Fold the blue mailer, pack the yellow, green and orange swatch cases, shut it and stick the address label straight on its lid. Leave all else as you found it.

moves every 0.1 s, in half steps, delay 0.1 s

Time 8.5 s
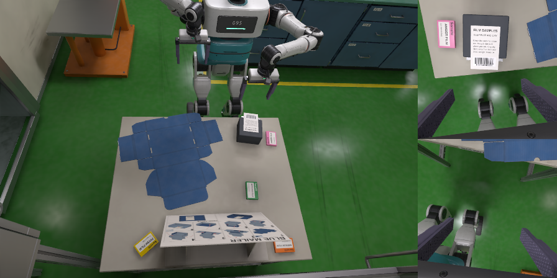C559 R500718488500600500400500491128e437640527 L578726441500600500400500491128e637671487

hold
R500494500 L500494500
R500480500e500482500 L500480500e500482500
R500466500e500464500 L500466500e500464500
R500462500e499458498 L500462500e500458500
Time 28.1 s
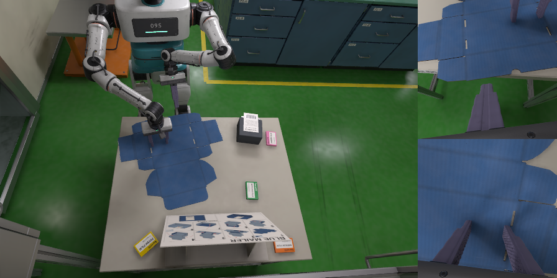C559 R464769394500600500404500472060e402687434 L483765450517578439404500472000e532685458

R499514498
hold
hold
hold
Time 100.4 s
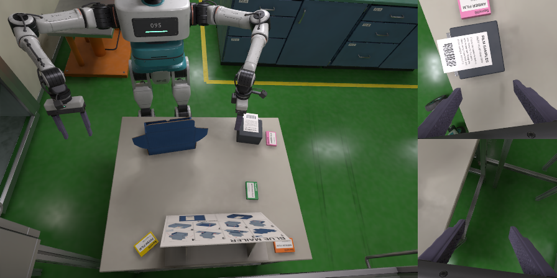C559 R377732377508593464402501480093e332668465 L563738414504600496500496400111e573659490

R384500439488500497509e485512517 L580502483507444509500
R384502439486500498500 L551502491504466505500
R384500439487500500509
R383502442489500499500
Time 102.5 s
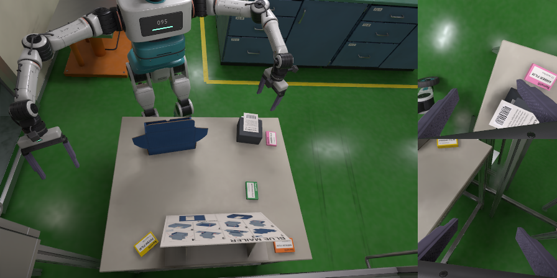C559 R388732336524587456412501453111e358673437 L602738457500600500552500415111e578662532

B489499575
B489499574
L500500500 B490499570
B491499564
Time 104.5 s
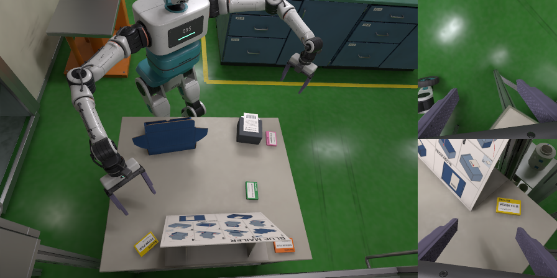C559 R453733306532586461423500437111e400673399 L640739465500600500568500427111e605663524

B557497452
B551497458
R500498500 B543498464
B533499472
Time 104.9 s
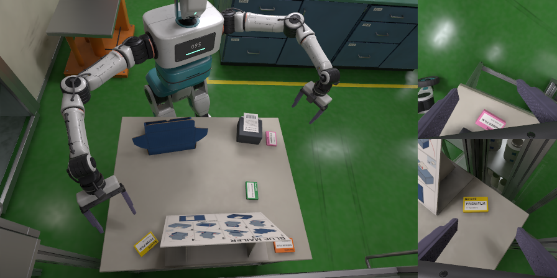C559 R436733290526587457414501448111e398673391 L644739421500600501557500418111e617663487

R501498502 B522500481
L501498504 B511500490
R501498502
R501498502
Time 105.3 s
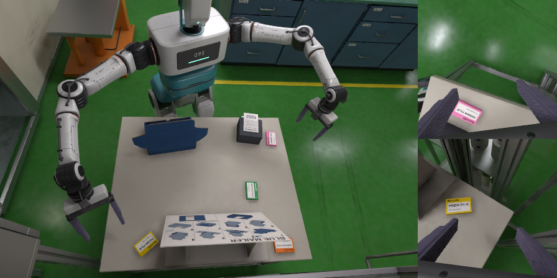C559 R430733285524587456412501453111e397673388 L644739406500600501552500415111e620663476

hold
hold
hold
hold
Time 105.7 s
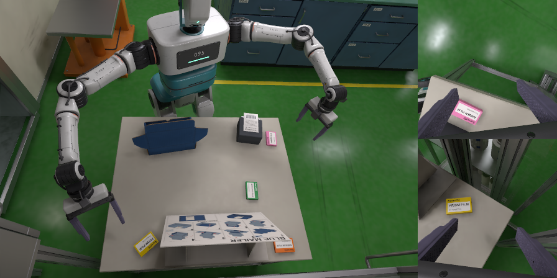C559 R430733286524587456412500453111e397673388 L644739406500600500552500415111e620662477

R506504501499498498497
R535524496495490497500
R567544491491484495500
R584552490488480491500
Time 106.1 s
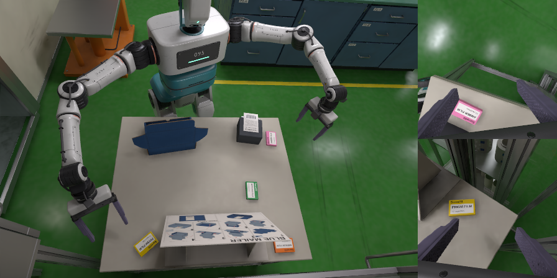C559 R438738284529584455415501447108e398675387 L644739406500600500552500415111e620662477

R584554490487478490497
R578556490488480491500
R573560489489482493500
R559572484492488496500
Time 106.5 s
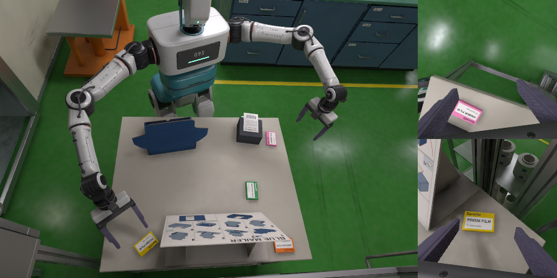C559 R454749282540579453423501436105e402681385 L644739406500600500552500415111e620662477

R538578480496494498500e548542480
R520560484e540528486
R510536490
R505526493
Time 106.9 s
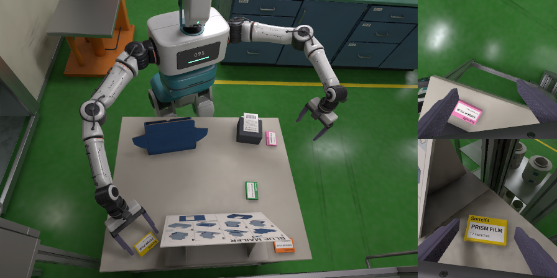C559 R461763279543577453427500432105e412689380 L644739406500600500552500415111e620662477

R505524493
R503516495
hold
hold
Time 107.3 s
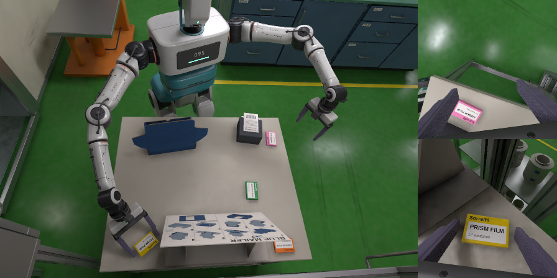C559 R462767278543577453426500432105e416693379 L644739406500600500552500415111e620662477

R501498502500500500496
R500500500
hold
hold
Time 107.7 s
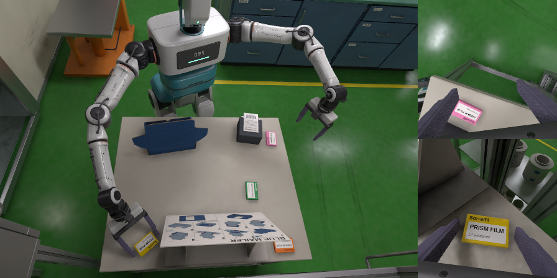C559 R462767278543577453426500432105e415693379 L644739406500600500552500415111e620662477

R500500500500500500496
hold
R500500500500500500496
hold
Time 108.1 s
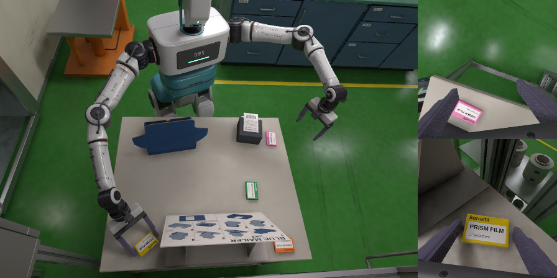C559 R462767278543577453426500432093e416693379 L644739406500600500552500415111e620662477

R500500500500500500496
hold
R500500500500500500496
hold
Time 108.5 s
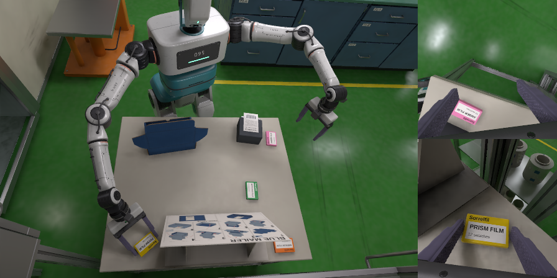C559 R462767278543577453426500432085e416693379 L644739406500600500552500415111e620662477

R500500500500500500496
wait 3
R488460514500500500496
R472422529
R456416545
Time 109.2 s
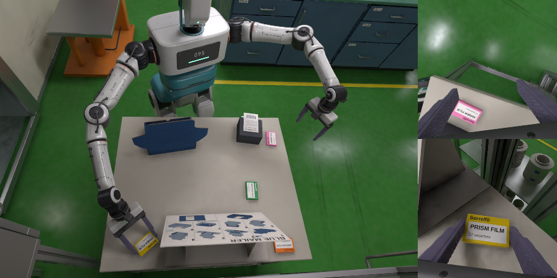C559 R461764279543577453426500432084e412690380 L644739406500600500552500415111e620662477

R449430555
R443438560
R446446558
R467466536
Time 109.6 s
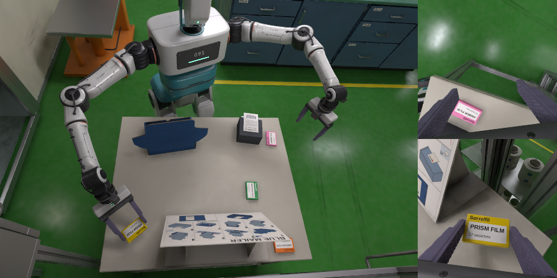C559 R449746292543577452426500433084e390681394 L644739406500600500552500415111e620662477

hold
R500500500500500500500
hold
hold
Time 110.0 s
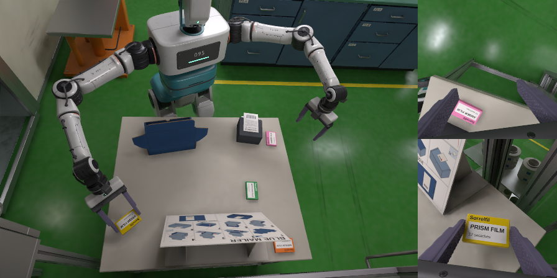C559 R446743295543577453426500432084e388680395 L644739406500600500552500415111e620662477

hold
hold
B500500497
B500500487
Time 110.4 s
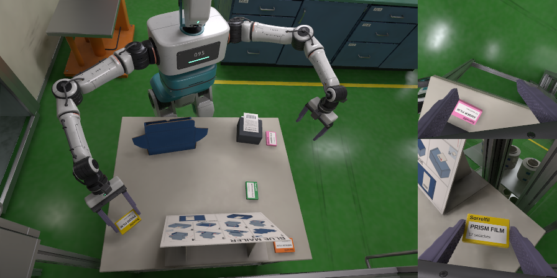C559 R445743295543577452426500433084e388680396 L644739406500600500552500415111e620662476

B500500473
R497500500 L498500497 B500500460
R496500501 B500500449
B500500440
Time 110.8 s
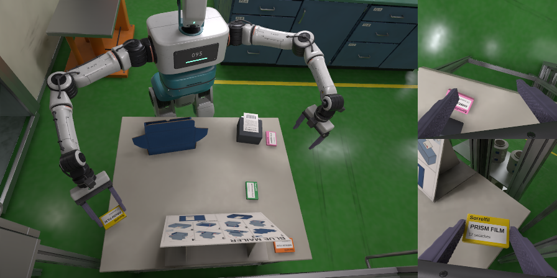C559 R423743301537577448419500442084e378680408 L633739388500600500542500409111e617663461

R498500501 L499498498 B500500433
B500500429
B500500428
B500500431
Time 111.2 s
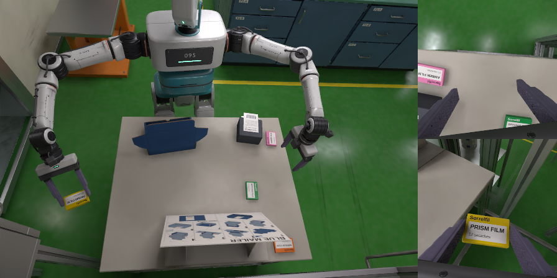C559 R389743318527577442409500458084e366680428 L611738363500600500524500403111e611663441

B500500436
B500500443
B500500452
L501500502 B500500464
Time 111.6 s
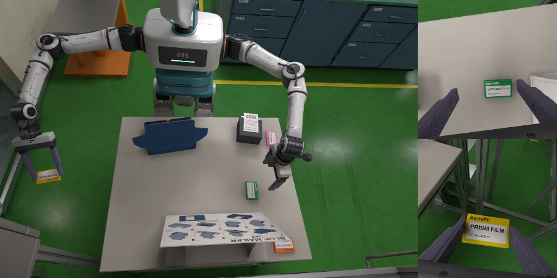C559 R355743343514577437403500478084e355680459 L582738341500600500504500400111e596662414

R502500499 B500500478
R503500498 L503502500 B500500492
R505498496 L504502502
hold
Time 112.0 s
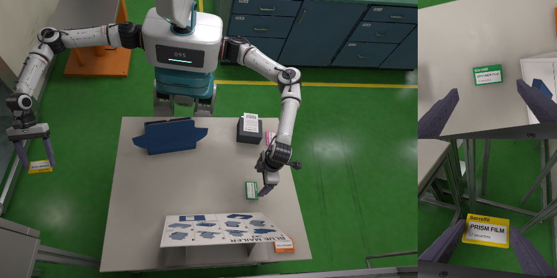C559 R350743348512577437402500482084e354680464 L577739338500600500500500400111e594662410

R500500500
hold
hold
hold
R544498534500488500500 L497532500
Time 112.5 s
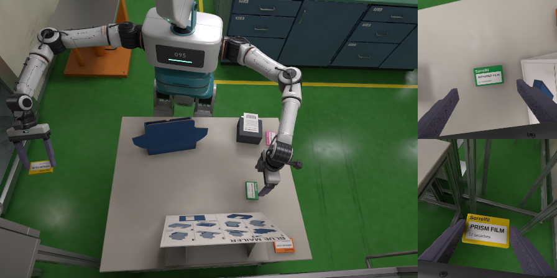C559 R350743347512577437402500482084e354680463 L577739338500600500500500400111e594662410

R587498569500474500500 L493566498500502500500
R603496579500470500500 L493578501
R604496581502470499500 L493574498500502500500
R604498581502468499500 L496574498
